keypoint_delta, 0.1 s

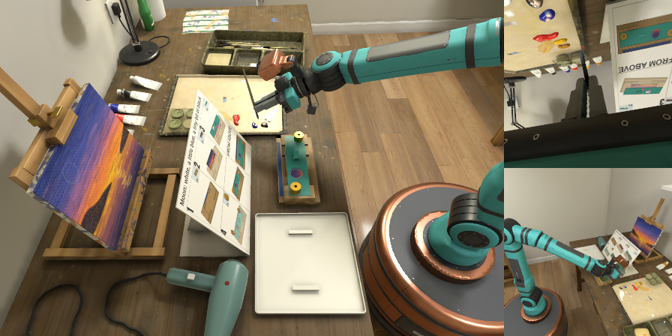R -6 642 745, -88 48 -4, 5 1 -100, 6. Base. Camera 763, -3 78 62, 100 4 0

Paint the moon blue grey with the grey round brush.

R534498448502502480504502491 B500500500
